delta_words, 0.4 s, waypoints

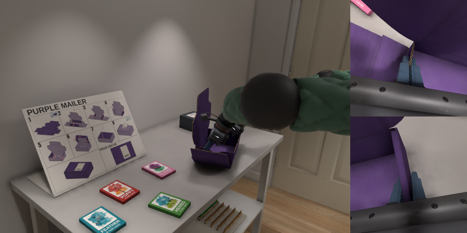R 242 503 1214, -52 83 19, 35 0 94, 14. L 137 476 1017, -46 88 10, 25 1 97, 2. Base. Camera 1347, 1 31 95, 100 -4 0

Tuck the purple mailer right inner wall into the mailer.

R left 4 up 5 away 1 tipaway 1 tipleft 3 L left 1 down 6 tipnear 1 tipright 1 close 2 B500500500
